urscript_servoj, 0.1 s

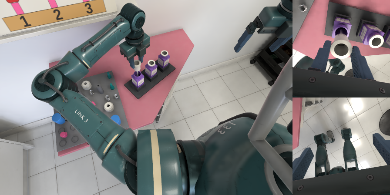R joints 129 38 -100 104 -57 97 -115, 392 -139 357, 0 0 -100, 0 -100 0, 110. L joints 91 53 -81 101 93 -99 88, 465 256 208, 0 -1 -100, 65 -76 0, 37. Torso joints 365. Base. Camera 54 235 705, 44 -2 -90, -4 -100 1
servoj([2.2449, 0.6551, -1.7394, 1.8070, -0.9980, 1.6920, -2.0003]) # right
rq_move(0) # right
servoj([1.5864, 0.9226, -1.4140, 1.7573, 1.6173, -1.7319, 1.5434]) # left
rq_move(169) # left
set_torso([0.365])
set_base([0.000, 0.000, 0.0000])

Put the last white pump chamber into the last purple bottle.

servoj([2.2433, 0.6564, -1.7403, 1.8099, -0.9995, 1.6896, -1.9994]) # right
servoj([1.5569, 0.9377, -1.4583, 1.7749, 1.5874, -1.6648, 1.5412]) # left
rq_move(182) # left
set_torso([0.366])
